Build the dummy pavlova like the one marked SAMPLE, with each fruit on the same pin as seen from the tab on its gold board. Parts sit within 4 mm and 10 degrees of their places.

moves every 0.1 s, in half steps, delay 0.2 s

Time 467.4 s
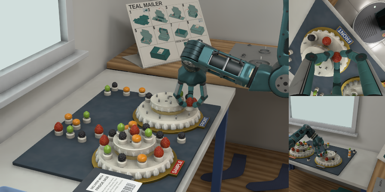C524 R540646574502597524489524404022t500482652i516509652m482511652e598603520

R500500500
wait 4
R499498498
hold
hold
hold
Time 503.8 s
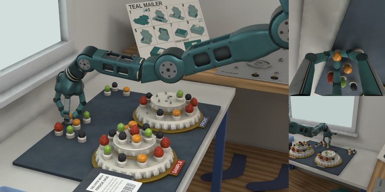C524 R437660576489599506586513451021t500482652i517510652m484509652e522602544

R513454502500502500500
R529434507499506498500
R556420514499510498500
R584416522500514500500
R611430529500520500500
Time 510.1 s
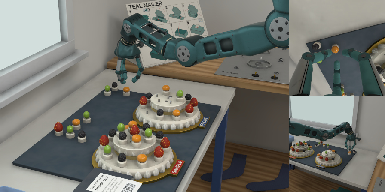C524 R485650637500600499540499409032t500476652i521512652m479512653e539600575

hold
R500520500t500498500i501501500m498501500
R500538500
R500550500
R500544500500498500500
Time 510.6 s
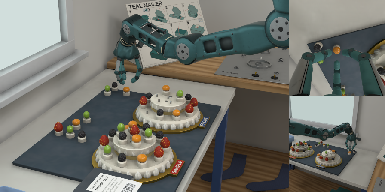C524 R485651638500600500540500409033t500475652i521512652m479512653e539600576

R499528498
R500512500
hold
hold
hold
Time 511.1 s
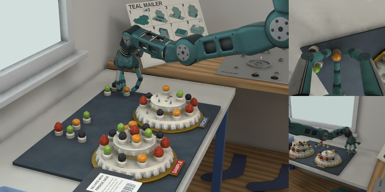C524 R485660637500600500541500409036t500474652i522513652m477513653e539600575

hold
Rt500504500i496498500m505497500
hold
Rt500504500i496498500m505497500
Rt500504500i496498500m505497500
Rt500504500i496498500m505497500
Rt500504500i496498500m505497499
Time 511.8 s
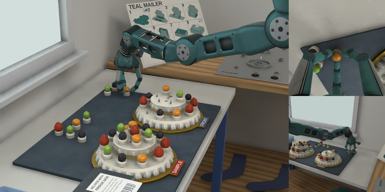C524 R485660637500600500541500409028t500477652i519511652m481511653e539600575

Rt500501499i497498498m504498498
Rt500505497i492496496m508495495
Rt500509496i488493494m512493493
Rt500510496i488493494m513493493
R506494494
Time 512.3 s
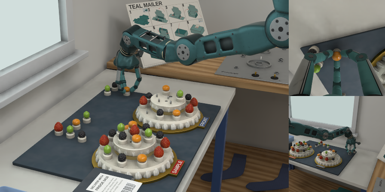C524 R485660637500600500541500409022t500480652i517510652m484509652e539600575

R515488487500502500500
R529476474500504500500
R545464461500504500500
R557456451500504500500
R572456441499504498500
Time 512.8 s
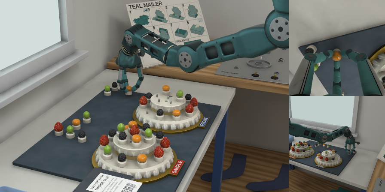C524 R489657634500600500540500408021t500480652i516509652m485509652e544612571

R584456429499506498500
R588462425499508498500
R586476428497508499500
R572492441496506498500
R551508457
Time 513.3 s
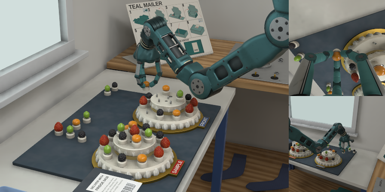C524 R506647619499600501536501407021t500480652i516509652m485509652e552626564

R530512476499502498500
R511510491
hold
hold
hold
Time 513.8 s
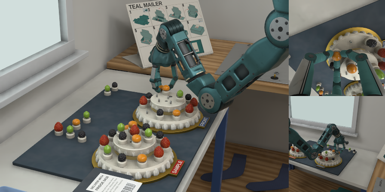C524 R518647609499600500533501405021t500480652i516509652m485509652e558634558

hold
R501500497
R501504497
R499508498
R500512500
R500512500
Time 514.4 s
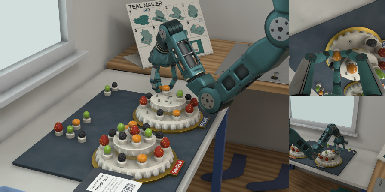C524 R518648609500600500533500405021t500480652i516509652m485509652e558634558

R500512500
R500512500
R500510500
hold
hold
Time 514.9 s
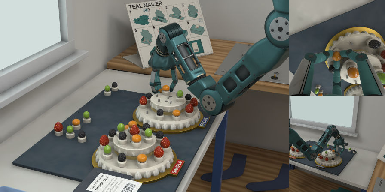C524 R518651609500600500533500405021t500480652i516509652m485509652e559635557

Rt500507497i491494495m509494495
Rt500503499i497498498m503498498
Rt500499500i501500500m499500500
Ri501501500
Rt500498500i501501500m499501500
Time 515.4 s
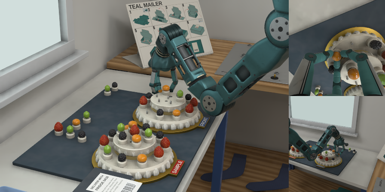C524 R518651609500600500533500405023t500480652i517510652m484509652e560635556

Rt500498500i502501500m498501500
Rt500497500i503502500m497501500
Ri502501500
Rt500499500i502501500m497502500
hold
R500498500
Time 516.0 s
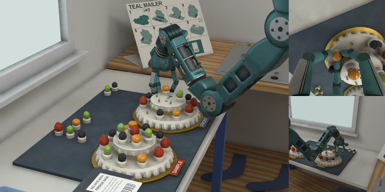C524 R518651609500600500533500405030t500476652i520512652m481511653e560635556

R500492500
R498482501t500499500
R490468506502498499500
R475460512503494501500
R447464528506488503500
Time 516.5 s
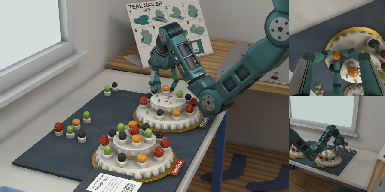C524 R517649609500600500533500406032t500476652i521512652m479512653e559635557

R421476543509482504500
R396490557513478506500
R382498564516474507500
R376504568517474509500
R375506567516474512500
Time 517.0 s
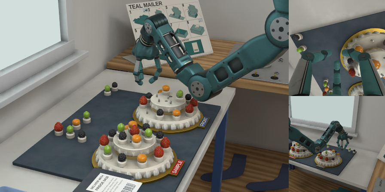C524 R496643621496600509548509413033t500475652i521512652m479512653e548623564

R387520560513478511500
R402532554513480511500
R429536540509486508500
R453528527507490508500
R476516514
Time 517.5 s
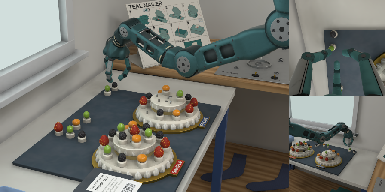C524 R471647635488598517561521424033t500475652i521512652m479512653e539608569

hold
hold
hold
R500518500t500501500i499500500m501500500
R499536498t500502500i497498499m504498499
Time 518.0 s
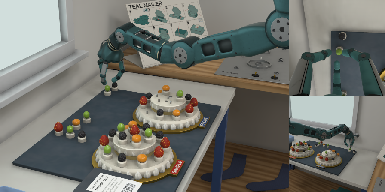C524 R466650638485597518563524426033t500475652i521512652m479512653e536601571

R499546498t500505498i493496497m508495497
R500542500t500501500i499499500m502499500
R500526500i502501501m498501501
R500510500
hold
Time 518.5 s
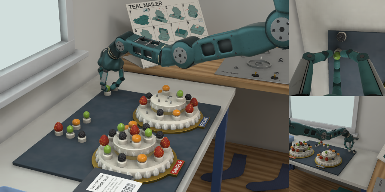C524 R466659637485597518563524426026t500477652i518510651m483510652e536601571

hold
Rt500502500i498499500m503499500
Rt500504500i496498500m504497500
hold
Rt500504500i496498500m505497500
Rt500504500i496498500m505497500
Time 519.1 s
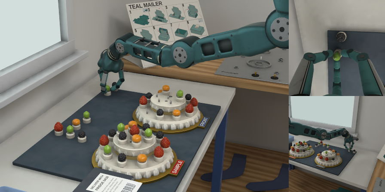C524 R466659637484597518563524426023t500480652i517510652m484510653e536601571

Rt500504500i496498500m505497500
Rt500501500i498499499m503499499
Rt500504498i494496497m507496496
Rt500508496i489494494m511493493
Rt500509495i488493493m513493492
R502498499
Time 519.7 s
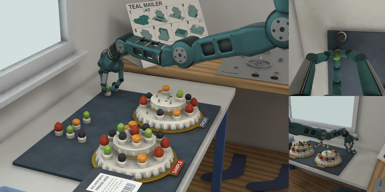C524 R466659637484597518563524426018t500482653i515509653m486508653e536601571

R509492492500502500500
R518482483500506500500
R532468468500510500500
R542454456500514500500
R555444443500518500500
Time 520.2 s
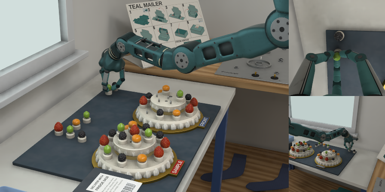C524 R468657635485597519561524424016t500483651i515508652m487507652e539610568

R568434434500524500500
R577430424499526498500
R585434415499530498500
R591446409499532498500
R594466405499532498500
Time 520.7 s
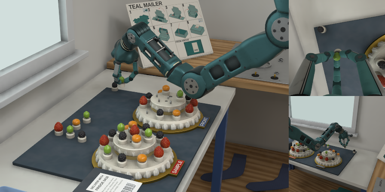C524 R485641619488597522545525415016t500483651i515508652m487507652e546626557

R590484407498532497500
R583498419498528497500
R569506431498524497500
R548512452498518497500
R529514470499512498500
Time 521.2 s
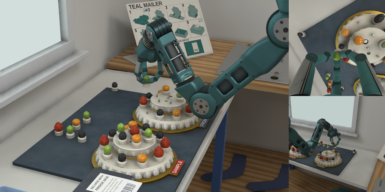C524 R508635597494597524522525406016t500483651i515508652m487507652e552636545

R514510488
hold
R500500500499500498500
hold
hold
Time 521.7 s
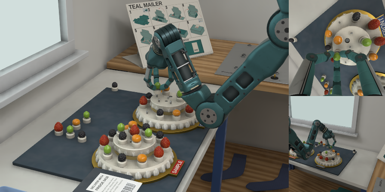C524 R513637591496597524515525404016t500483651i515508652m487507652e554638542

hold
R498502501
R498506501
R500510500
R500512500
R500514500
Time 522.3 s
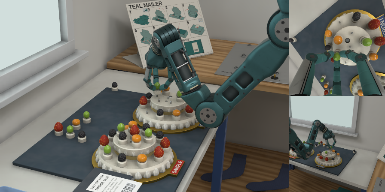C524 R513638591496597524515524404016t500483651i515508652m487507652e554638542

R500514500
R500512500
R500508500
hold
hold
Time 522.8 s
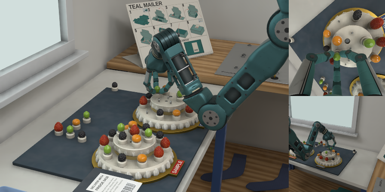C524 R513641591496597524515524404016t500483651i515508652m487507652e556639541

Rt500506498i491494496m509495496
Rt500502500i497498499m503498499
Rt500499500i501500500m499500500
Ri501501500m499501500
Rt500498499i502501499m499501499
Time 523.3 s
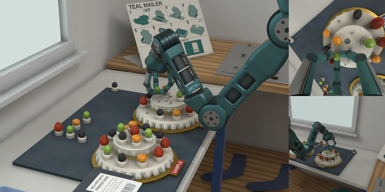C524 R513641591496597524515524404017t500483652i515509652m487508652e556640541

R500502500t500498500i502501500m498501500
Rt500498500i502501500m498501500
Rm498501500
R500498500m497502500
R500490500i501501500
R500480500t500499500
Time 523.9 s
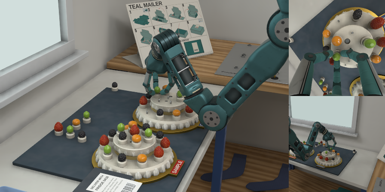C524 R513642591496597524515524404024t500479652i518510652m484509652e556640541

R498464504
R493454511500498500500
R478460531500492500500
R461474557503488501500
R441488586505482502500
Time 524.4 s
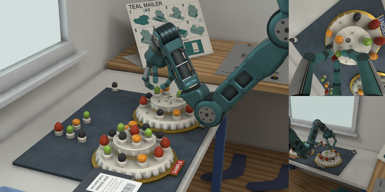C524 R512635592496597524515525404027t500478652i519511652m481511652e552637543

R427498606505476502500
R419508617506472503500
R415518622507470505500
R414536625507470505500
R417554621507470505500
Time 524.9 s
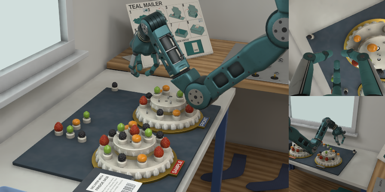C524 R495633617491596526534528410027t500478652i519511652m481511652e546625558

R427564606506474506500
R438562590506476506500
R452550569506482506500
R466538549505486504500
R481522527
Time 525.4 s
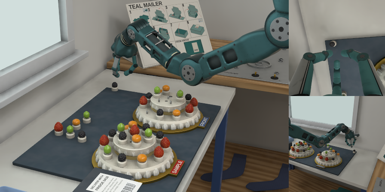C524 R477645642483595527551531420027t500478652i519511652m481511652e543613569

hold
R497502502
hold
hold
R499504498t500498500i501501500m498501500
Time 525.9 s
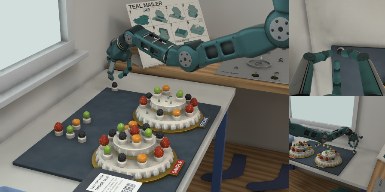C524 R473650649480594527556534424027t500478652i519511652m481511652e541605574

R499520498i502501500
R500538500
R500548500
R500544500
R500528500
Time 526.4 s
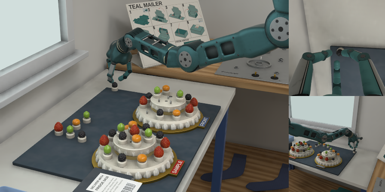C524 R472654649480594527556534424030t500477652i520512652m480512652e541605574

hold
R500500500
hold
Rt500501500i498499500m502499500
Rt500503500i496498500m504498500
hold
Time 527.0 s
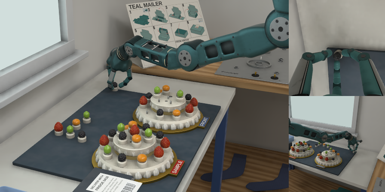C524 R472660649480594528556534424030t500477652i520512652m480512652e541605574

Rt500503501i496498500m504498500
Rt500503501i496498500m504498500
Rt500504500i496498500m504498500
Rt500505500i496498500m504497500
Rt500502499i498499499m503498499
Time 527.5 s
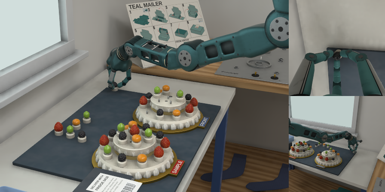C524 R472660649480594528556534424021t500481653i516509652m484509653e541605574

Rt500505497i493496496m507496496
Rt500509495i489493493m512493493
Rt500510495i488493493m512493493
hold
Rt500509496
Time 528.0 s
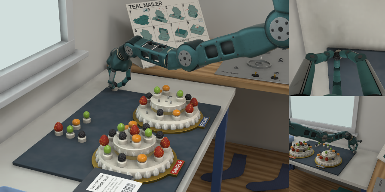C524 R472660649480594528556534424017t500482652i514508652m486508652e541605574

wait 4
R500490500e502498499
R500474500e502482499
R500456500e502468499
R502448499e502462499
R502454499e502462499
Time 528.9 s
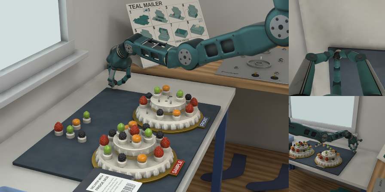C524 R472655649480594528556534424017t500483652i514508652m486508652e541601574

R500464500e500460500
R500480500e500464500
hold
hold
hold
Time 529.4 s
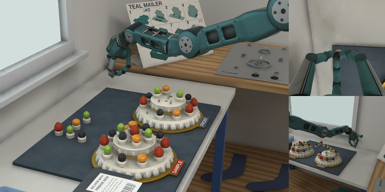C524 R472647649480594528556534424017t500483652i514508652m486508652e541593574

hold
R507492492
R520482482500502500500
R534468467500504500500
R546458455500506500500
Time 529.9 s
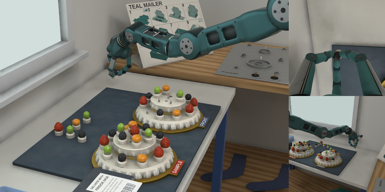C524 R473647648480594528555534424017t500483652i514508652m486508652e542595573

R558452444500508500500
R570446433500510500500
R579442425499512498500
R589450417499514498500
R595462412499514498500
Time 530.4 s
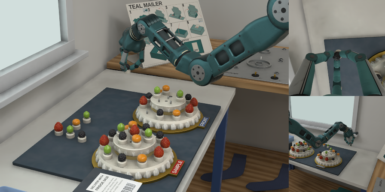C524 R488635635481594530550535421017t500483652i514508652m486508652e550613564

R599480407499516498500
R599492407497516499500
R599500407497516499500
R595504409499514498500t500508497m513493493
R584514420498514497500
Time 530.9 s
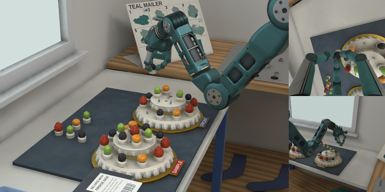C524 R515628609485594532538535414017t500483652i514508652m486508652e564629548

R569524435498512497500
R549536456499508498500
R529544474499506498500
R512538489
R502526496
